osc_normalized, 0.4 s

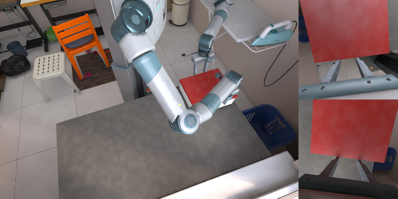R 529 -126 98, -1 4 -100, 79 61 2, 71. L 372 95 96, 4 -1 -100, -79 -61 -3, 61. Base. Camera 383 -759 1048, -24 48 -85, 94 34 -7

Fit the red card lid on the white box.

[0.005, -0.006, -0.005, 0.000, 0.000, 0.000, -0.10, -0.005, 0.006, -0.004, -0.002, 0.005, -0.002, 0.05, 0.000, 0.000, 0.000]
